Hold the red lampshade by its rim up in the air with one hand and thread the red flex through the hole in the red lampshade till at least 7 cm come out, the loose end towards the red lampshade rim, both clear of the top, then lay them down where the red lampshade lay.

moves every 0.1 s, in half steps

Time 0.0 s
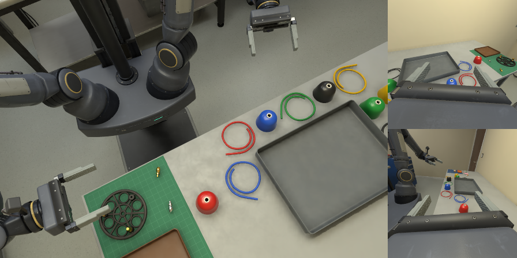C566 R435652284588515545547483413110e360610324 L549659381507524403400507495110e487596423

R498498501 L498498501
hold
hold
L500500503
R500500503
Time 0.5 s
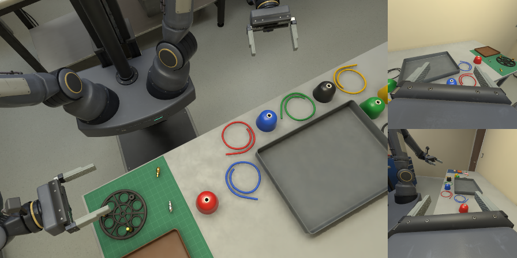C566 R435652284588515545547483413110e360610324 L549659381507524403400507495110e487596423

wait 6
R497498502
hold
hold
R502502503500502500500 L496502498503500500488
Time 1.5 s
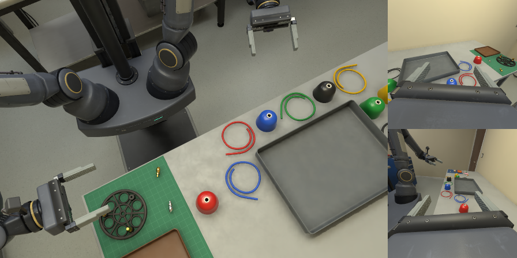C566 R435652284588515545547483413110e359610324 L550659381507524403400507495110e487596423

R528528506502514506500 L492524483512494503500
R555558508503528510496 L485548468523488507476
R569576509506534513500 L480560459532486511500
R567578508506536513500 L479560461534486511476
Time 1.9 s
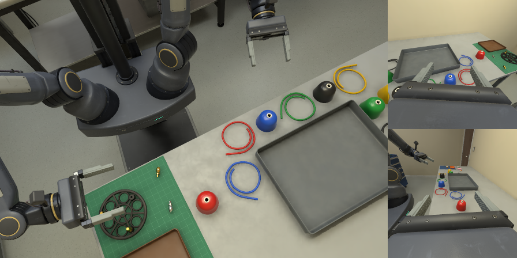C566 R445662285593519531534487407110e361608326 L547668376511538408401503490086e481596426

R569578506506536513500 L480562459533486509500
R570578508507536515496 L480562462533486509488
R567576508507536515500 L480560462533486509500
R565576507506536513497 L480558462533486509489
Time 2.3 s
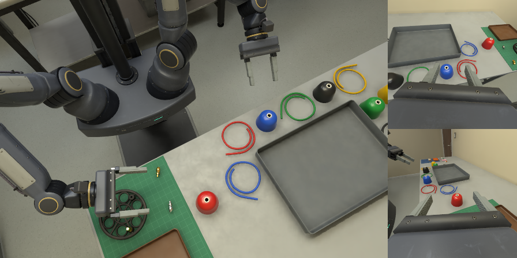C566 R459679286596527508510494401102e365609324 L543681367516560421402500480063e475596427

R565576507506536513500 L480558462533486509500
R565576507506536513500 L479558463533486509488
R564576510507536515500e565518469 L479558463532486511500
R560574511507534515496e598506486 L481554467530486509488
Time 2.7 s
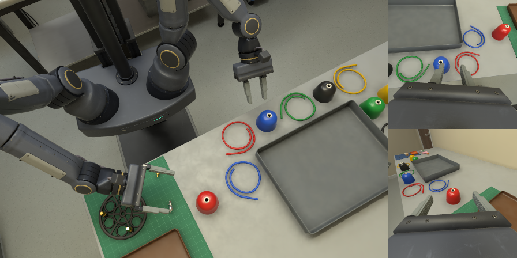C566 R473694288592536486485499401099e374612317 L539693359518577439404499470040e479595424

R557572511506532513500e621502501 L481552469529488508500
R552566507504530512500e624506511 L481548469526488507500
R541552506503526510500e602508516 L484536474521490507500
R521528504e558504512 L490516485
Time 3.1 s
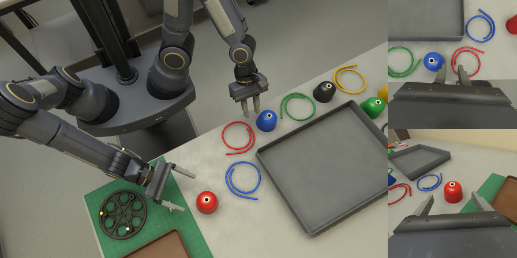C566 R484708289584545469466500406095e397614318 L536703352518588457407500463027e487595416

R506506501e522500505
R497498500500502500500e504500502 L493498501500500500500
hold
L498500501
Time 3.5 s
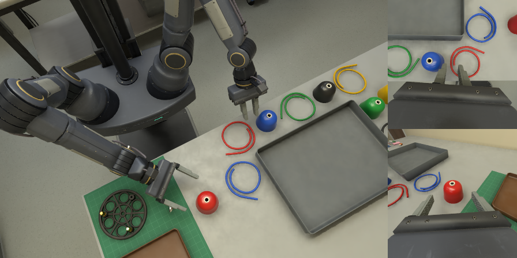C566 R484709289583545467463500407095e400614319 L535704351518589458408500462027e488595416

hold
R509502498 L500508497
R530512489 L504530486501500502500
R545522482 L507548477
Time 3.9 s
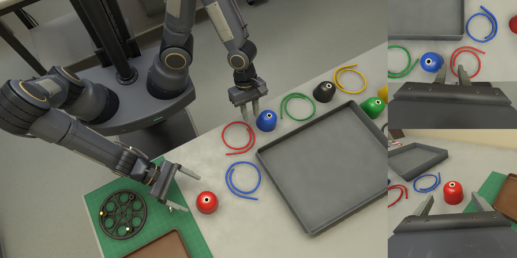C566 R487710288583545467463500407095e402615318 L535707350517589458407500462027e493595415

R542520485 L507540479
R527512492 L502526486
R515506496 L498516491499500498500
R513508494 L498516491e527508486
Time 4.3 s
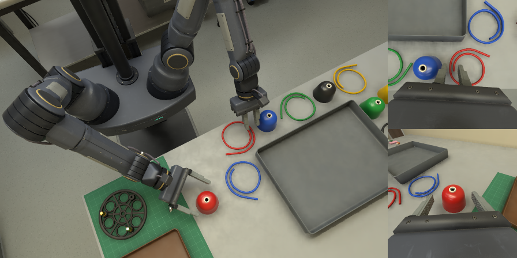C566 R494714286583545467463500407095e408619316 L537714346517589458407500462027e506599414

R515508493 L499518493e520504477
R515510493 L501520492e516504469
R515516493 L501526494e518506465
R513524494 L502530496e520508461
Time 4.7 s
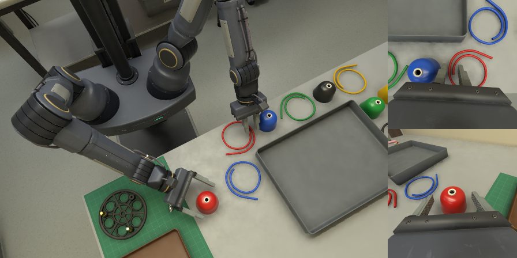C566 R498716284583545467463500407095e411622315 L537718345517589458407500462027e510600409

R509526498 L500530497e520508461
R503522498 L500522500
R500512500 L498512501
hold
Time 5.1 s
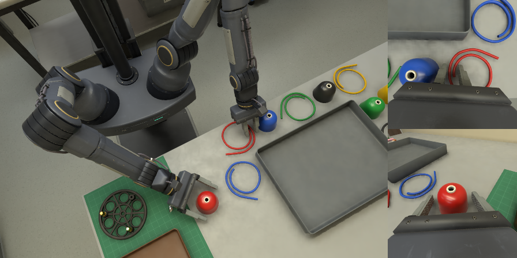C566 R499721283583545467463500407095e414626313 L537723344517589458407500462027e513602403

hold
hold
R497498500500500500496 L498502501500500500473
hold
R498498501
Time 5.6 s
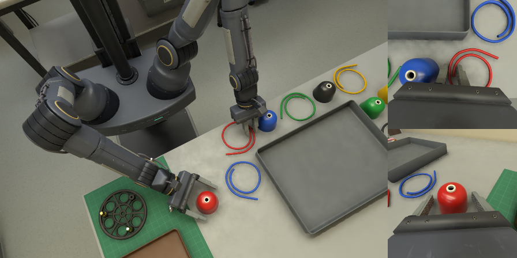C566 R499721283583545467463500407095e414626313 L537723344517589458407500462023e513602403

hold
hold
R498500501500500500496
hold
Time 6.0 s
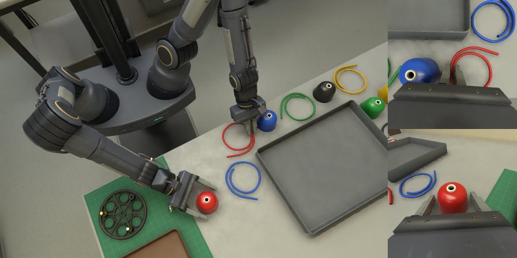C566 R499721283583545467463500407087e414626313 L537723344517589458407500462011e513602403

R498498501500500500496
hold
R498498501500500500496
R498498501
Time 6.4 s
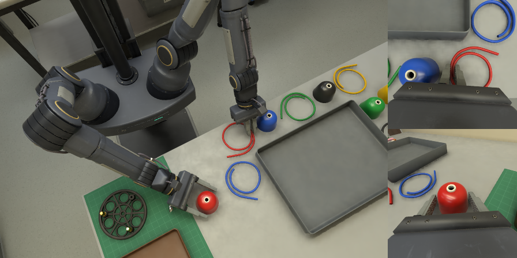C566 R499721283583546467463500407079e414626313 L537723344517589458408500462011e513602403

R498498501500500500496
hold
R498498501500500500496
hold
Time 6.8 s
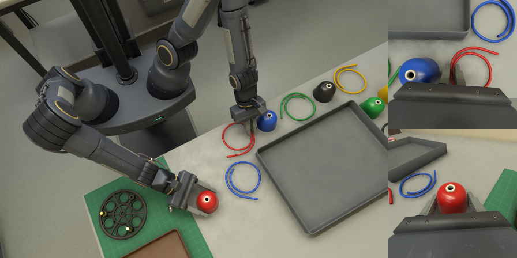C566 R499721283583546467463500407072e414626313 L537723344517589458408500462011e513602403

R498498501499500498496
hold
hold
R498496501 L497498500
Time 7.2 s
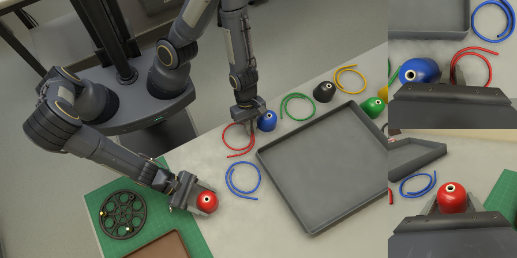C566 R499721284583545467463500407071e414626313 L537723344517589458408500462011e513602403

R498488501500498500500 L494486499
R498478501500496500500 L486468496500502500500
R498470504500494500500 L478450492500504500500e462482533
R498464507502488499500 L467440488497508500500e455482543
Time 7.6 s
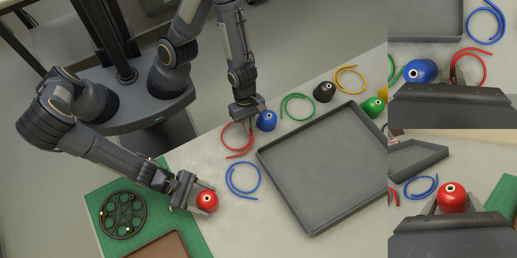C566 R499718284584545469465500406071e411624313 L535718343517589458407500462011e508600407

R499458508503482498500 L455430482497514500500
R499454511502476496500 L449428481498518501500
R500456516503470495500e409526450 L447430478497524502500
R500460516503466495500e397550434 L448440480494530502500
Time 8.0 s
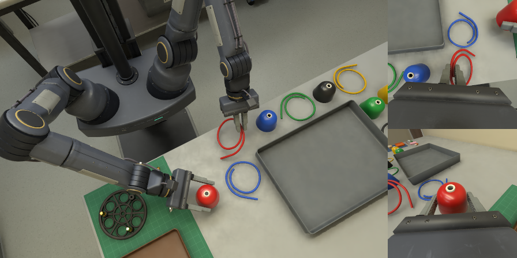C566 R500708287589544487484503401071e397624307 L525702339510588454403499476011e499598419

R496466508502470496500e412554444 L456452484494530502500
R495470504499476496500e447534468 L468458489496526501500
R497476510502478496500e485506494 L475462491497524502500
R498474517502472496500e514482514 L475454491495528504500
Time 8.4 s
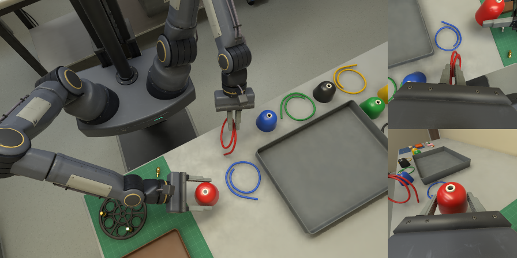C566 R499702288591541504502504400071e385631300 L518693336500587451400497495011e496598426

R496474521502466496500 L473442491494536502500
R493476526503462498500 L473432488494540502500
R490478529505462496500 L474426487492540503500
R488484533505462496500 L475430484492540503500
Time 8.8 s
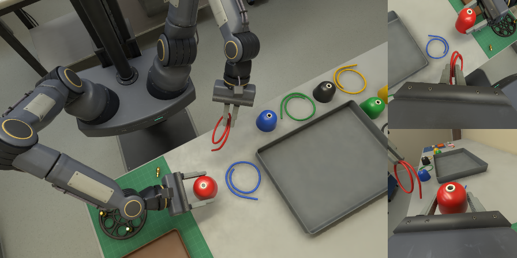C566 R498698293588538528528506404071e390627304 L513680334485584448403496523011e496600431

R486490537503462495500 L474430480492540503500
R486496540502460496500 L473432476494540502500
R484498541503460495500 L470432472494542502500
R482498542503462495500 L470436472494540502500
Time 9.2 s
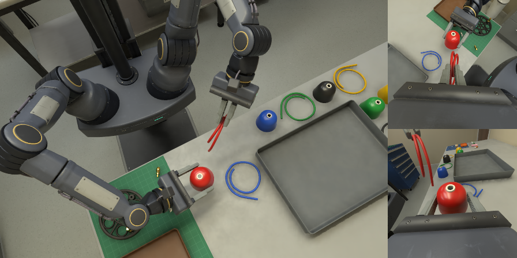C566 R495697300579536550552507415071e394630302 L509667329471582451412497547011e498600429

R481500543503464495500 L472436471492540503500
R481498543503462495500 L472434471492542503500
R481498541503462495500 L472436471494540502500
R481496541502462496500 L473442476494536502500
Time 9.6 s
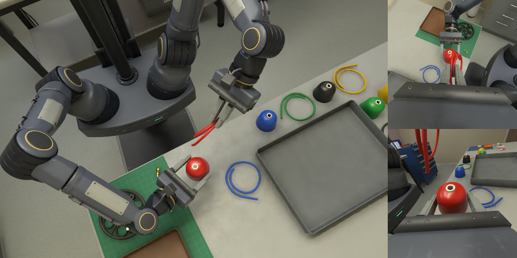C566 R491697309561531573575506434071e398635300 L503652322455579459431499572011e501599421

R483492539502462496500 L477450480494530502500
R486486540503462495500 L483462485497522502500
R486484537505462496500 L487472490498516501500
R488484533503466498500 L491484495498510501500
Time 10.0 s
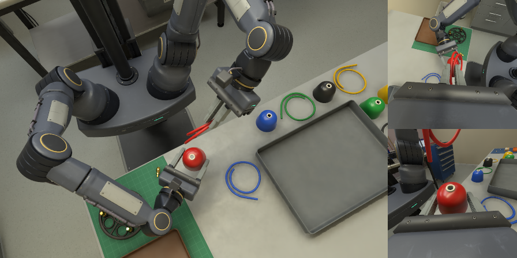C566 R488695317540528587590505457071e405639300 L500645319449578464442500582011e502598414

R491484527502472496500
R493486521502480496500
R493490513502486499500
R495494507502490499500
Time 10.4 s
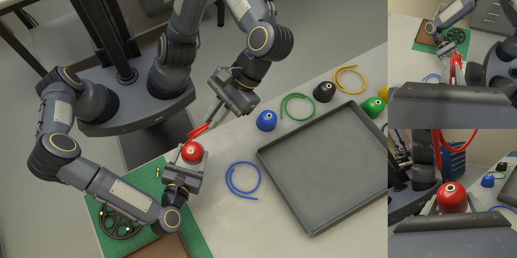C566 R487693320528526592595504470071e409641300 L500645319448577464443500582011e502598414

R498496504
hold
hold
hold
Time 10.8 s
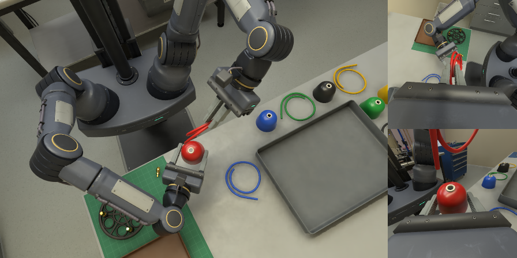C566 R487692321527526593596504471071e410642300 L500645319448577464443500582011e502598414

hold
hold
L497498502
L495496504
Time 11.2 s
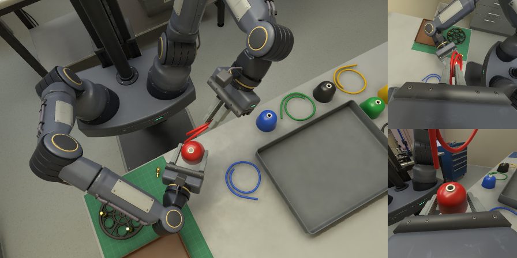C566 R487692321527526593596504471071e410642300 L500645319448577464443500582011e502598414

hold
hold
hold
hold
hold
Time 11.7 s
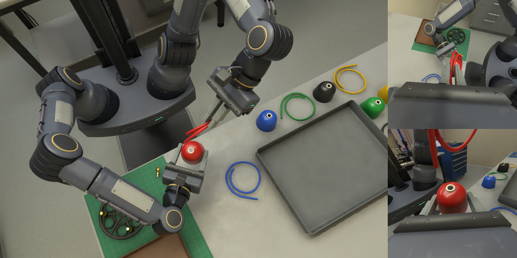C566 R487692321527526593596504471071e410642300 L499645319448577464443500582011e502598414

R484486505505500509500
R473472508507500518500
R471466508508500519500
R477468506507500515500
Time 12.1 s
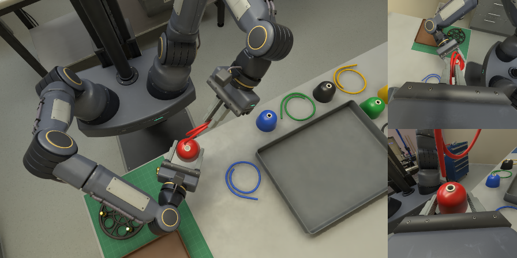C566 R484688322525525594595514471071e408638301 L499645319448577464443500582011e502598414

R486476501505500509500
R492478499502500506500
R497486500
R498492501
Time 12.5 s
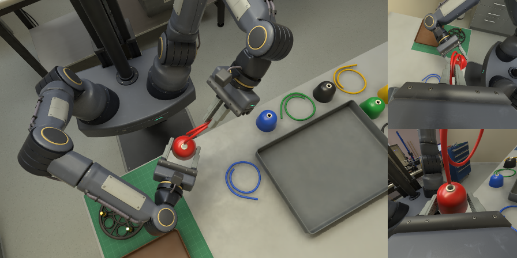C566 R482684322524524594594519471071e407636302 L499645319448577464443500582011e502598414

hold
hold
R498496504503500500500
R499494508506500501500
R499496508506500501500
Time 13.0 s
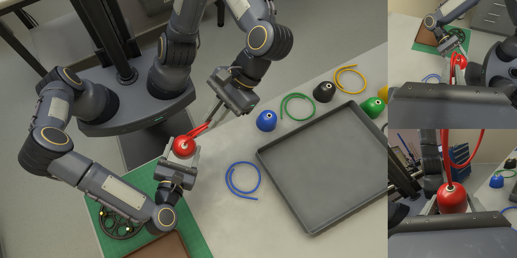C566 R482683322524522595594520472071e407636302 L499645319448577464443500582011e502598414

R498498507
R498498504503500500500
R497498502
hold
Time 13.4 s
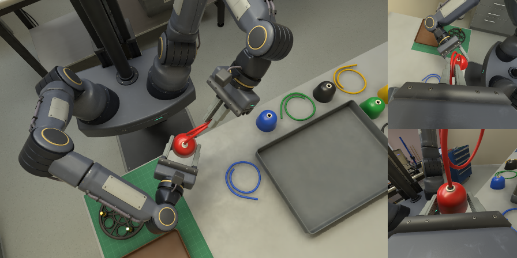C566 R482683323524520595594521472071e407637302 L499645319448577464443500582011e502598414

hold
R498500497496500498500
R499498493493500498500
R501492494
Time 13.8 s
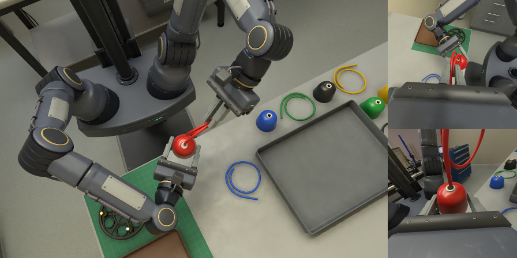C566 R482683322524522595594520472071e407636302 L499645319448577464443500582011e502598414

R500484497
R500480497
R499480498 L497502502
R497486500501500502500 L495514507
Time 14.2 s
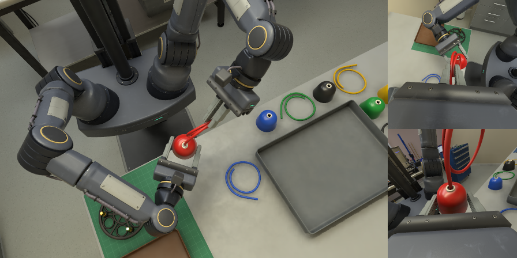C566 R483680321524523594594520472071e407635303 L499645319448577464443500582011e502598414

R497492500503500500500 L496528511499502498500
R500498500500500497500 L496538514
R502500499495500494500 L493540513499500498500
R500500497486498496500 L487538510501502494500
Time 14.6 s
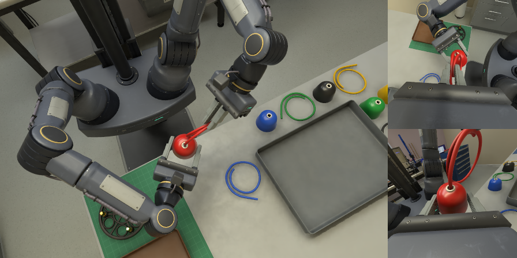C566 R483679321524523594594518472071e407635303 L499652321449578463443501582011e502598416

R496502495480494498500 L484534505504504486500
R495504491474490503500 L480528501508504481500
R493504488470488504500 L476526499510504477500
R494502487467486503500 L473526496513506477500
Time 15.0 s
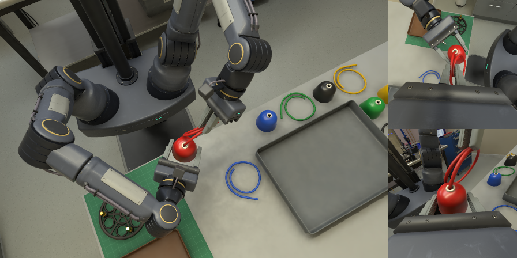C566 R482680319518539590596514475071e409632306 L495659321458585468445504584011e502598416

R496502488467486503500 L472522494513506477500
R494502487467486506500 L474520493513506477500
R491500489467486511506 L477516493514506476500
R491498492476488514500 L479510493513504477500
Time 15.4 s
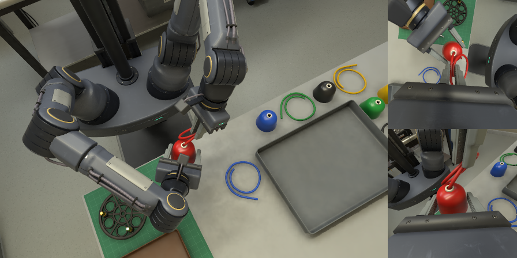C566 R481681316507560580597513481071e413628311 L490664320471593479450504586011e502598410

R491498495484492515500 L484506492509504483500
R493498498492496512500 L490502497505502491500
R496498501 L496500501
hold
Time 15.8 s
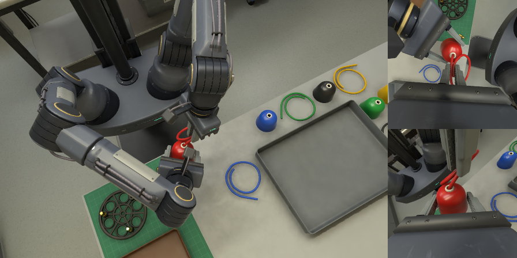C566 R480681315499566575597520484070e416628313 L488665319479596484451504587011e502597406

hold
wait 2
L498498501499500498516
hold
hold
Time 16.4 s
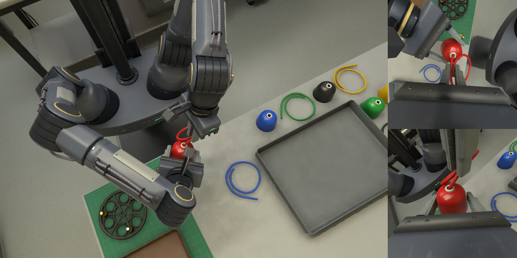C566 R480681315499566575597520484070e416628313 L489665319479596483451504587011e502597406

hold
hold
R498498501500500500506
R497498500497502500500 L508486514501500502500
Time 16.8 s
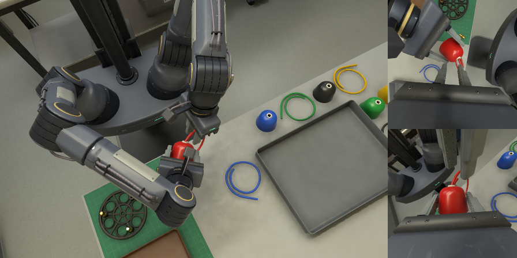C566 R480681315499566575597520484068e416628313 L489665319479596483451505587027e502597406

R496498495493502498506 L532460534
R495500491486504498500 L553444550
R496500488482504499500 L559450558
R497498490484504500496 L540472540
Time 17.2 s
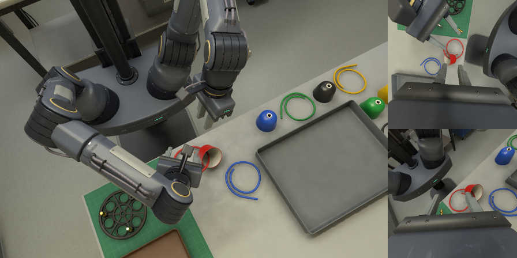C566 R480681313501571570596518480064e414625315 L496657326478596483451504587027e502598415

hold
R497500500500500500496
hold
R497498502500500500496
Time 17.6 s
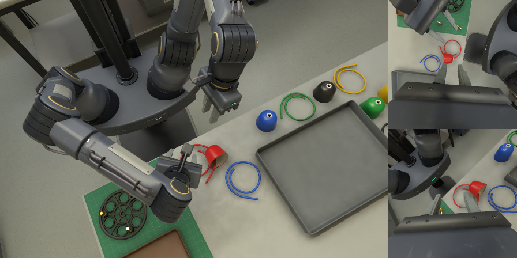C566 R480681312502574567596517479056e414624315 L500655329478596484451504587027e502598416

hold
R497498502499500498496
hold
R497498500500500500496
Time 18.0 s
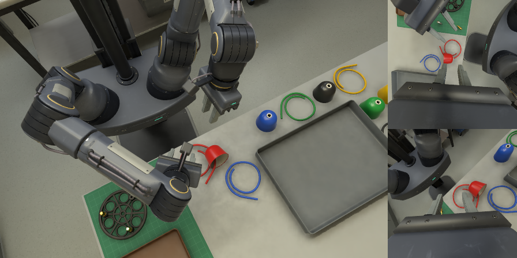C566 R480681312502574567596517479048e414623315 L500655329478596484451504587027e502598416

hold
R498500501500500500496 L498498501
R498498501
R497498502500500500496
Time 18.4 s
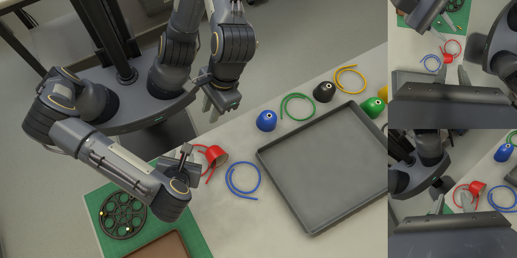C566 R480681312502574567596517479040e414624315 L500655329478596484451504587027e502598416

hold
R498498501500500500496
hold
R498500501500500500496
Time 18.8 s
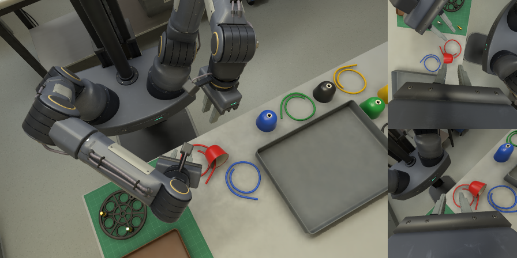C566 R480681312502574567596517479032e414624315 L500655329478596484451504587027e502598416

hold
R496498501500500500496
hold
R498498501499500498496
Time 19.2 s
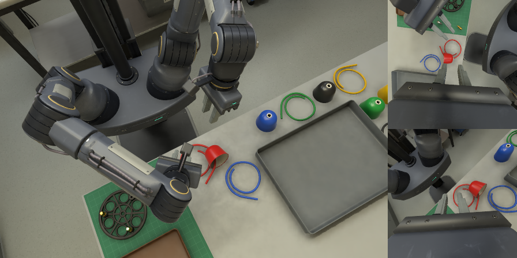C566 R480681312502574567596517479024e414624315 L500655329478596484451504587027e502598416

hold
R497498502500500500496
hold
R498500501500500500496
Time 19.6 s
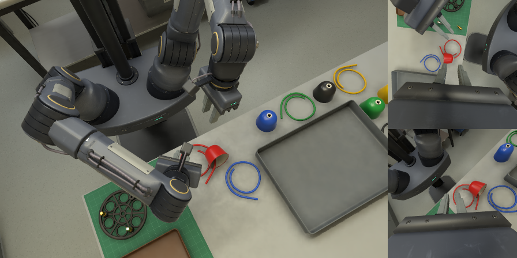C566 R480681312502574567596517479016e414624315 L500655329478596484451504587027e502598416

R498500501
R498498501500500500497
hold
R497498502500500500497
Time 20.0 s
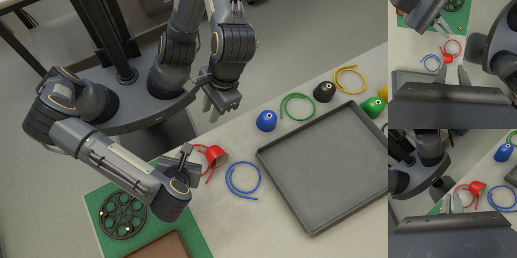C566 R480681312502574567596517479007e414624315 L500655329478596484451504587027e502598416

hold
R497500502500500500530 L497500502499502498509
R494508505499500498500 L502514499497512492500
R490516510499502496529 L506530495493524488517
